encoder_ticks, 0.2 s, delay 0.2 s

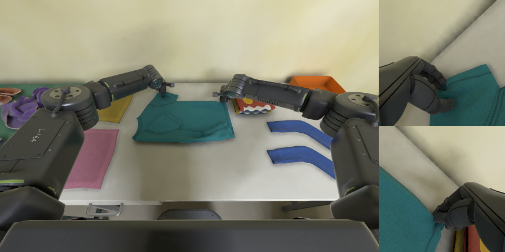R joints 80 38 -98 86 45 -54 67, 636 -165 813, 5 0 -100, 100 0 5, 0, tips 14 38 105, 19 44 106, 4 43 106, -11 38 102, -23 40 92. L joints 80 20 -99 54 60 -46 51, 708 137 793, 0 0 -100, -100 0 0, 27, tips 12 -19 104, 17 -59 106, 3 -59 105, -11 -60 102, -23 -61 92. Torso joints 651. Base. Head 0 54. Camera 127 -1 1311, 58 0 -81, 0 -100 0
2957,2476,937,3032,2559,1432,2813,0,14,38,105,19,44,106,4,43,106,-11,38,102,-23,40,92,2954,2272,918,2663,2732,1526,2625,27,12,-19,104,17,-59,106,3,-59,105,-11,-60,102,-23,-61,92,651,0,0,2048,2047,2666

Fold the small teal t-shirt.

2957,2476,937,3031,2559,1432,2813,0,19,76,79,15,19,93,5,31,99,-11,38,102,-23,40,92,2954,2291,913,2704,2713,1518,2654,14,13,-26,104,18,-49,106,3,-51,105,-11,-53,102,-23,-53,92,651,0,0,2048,2047,2666
